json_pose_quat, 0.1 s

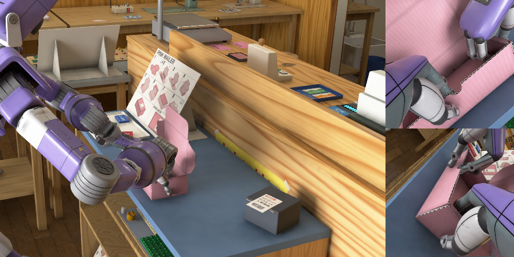R 503 -163 825, 36 0 -93, 5 100 2, 8, tips 14 35 124, 23 59 124, 7 58 124, -10 43 53. L 454 -35 844, 14 -3 -99, -97 19 -14, 0, tips 15 -37 124, 21 -53 126, 4 -51 125, -13 -48 122. Base. Camera -124 -1613 1670, 41 83 -37, 90 -43 3
{"right": {"position": [0.503, -0.163, 0.825], "rotation": [0.185, 0.027, 0.982, 0.006], "gripper": 0.008, "thumb": [0.014, 0.035, 0.124], "index": [0.023, 0.059, 0.124], "middle": [0.007, 0.058, 0.124], "ring": [-0.010, 0.043, 0.053]}, "left": {"position": [0.454, -0.035, 0.844], "rotation": [0.046, -0.635, 0.770, -0.055], "gripper": 0.000, "thumb": [0.015, -0.037, 0.124], "index": [0.021, -0.053, 0.126], "middle": [0.004, -0.051, 0.125], "ring": [-0.013, -0.048, 0.122]}, "base": [0.000, 0.000, 0.000]}

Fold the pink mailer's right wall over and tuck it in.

{"right": {"position": [0.501, -0.167, 0.810], "rotation": [0.173, 0.027, 0.985, 0.002], "gripper": 0.012, "thumb": [0.014, 0.034, 0.123], "index": [0.023, 0.062, 0.124], "middle": [0.007, 0.061, 0.124], "ring": [-0.010, 0.043, 0.055]}, "left": {"position": [0.455, -0.035, 0.843], "rotation": [0.046, -0.635, 0.770, -0.054], "gripper": 0.002, "thumb": [0.015, -0.035, 0.124], "index": [0.021, -0.054, 0.126], "middle": [0.004, -0.052, 0.125], "ring": [-0.013, -0.050, 0.122]}}
